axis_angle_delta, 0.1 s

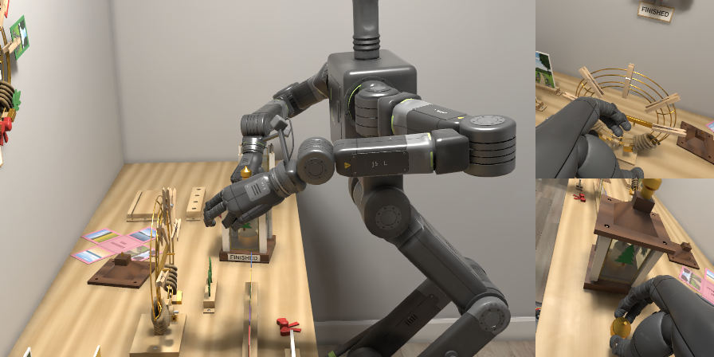R 274 -101 74, -22 14 -97, 55 84 0, 20, tips 15 28 124, 24 63 125, 6 64 125, -10 42 57, -22 42 51. L 359 419 249, 35 -62 -70, -87 -50 0, 49, tips 15 -15 124, 24 -79 125, 6 -79 125, -10 -40 66, -22 -39 59. Base. Camera 351 1711 752, -5 -95 -32, -100 6 -2

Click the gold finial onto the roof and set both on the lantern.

right position: 2.7 0.6 2.6; rotation: -0.03 -0.05 -1.00 1.5; gripper: 0.6; thumb: 0.1 1.2 -0.3; index: -0.1 -0.5 -0.2; middle: 0.1 -0.5 -0.2; ring: 0.0 0.2 -0.1; little: 0.0 0.0 0.0
left position: 0.0 0.0 0.0; rotation: 0.79 -0.61 -0.01 0.1; gripper: 5.0; thumb: 0.0 0.0 0.0; index: 0.0 0.0 0.0; middle: 0.0 0.0 0.0; ring: 0.0 0.0 0.0; little: 0.0 0.0 0.0
base: 0.0 0.0 0.0
